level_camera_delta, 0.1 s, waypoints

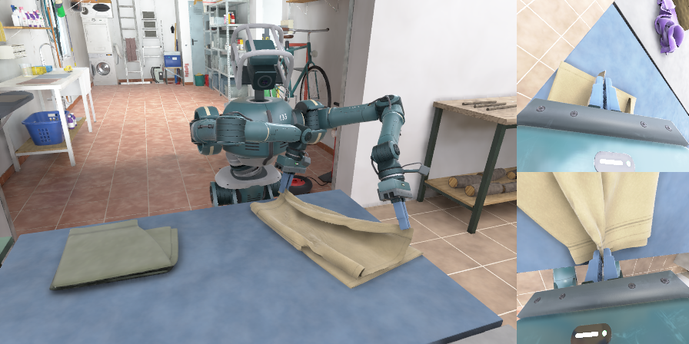R 94 524 1096, -26 95 -14, -79 -30 -54, 5. L 397 480 783, 14 76 -64, -70 -38 -61, 3. Base. Camera 1383, 0 39 92, 100 -1 0

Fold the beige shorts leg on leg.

R502508503494503510499 L508525506490499511503 B500500500
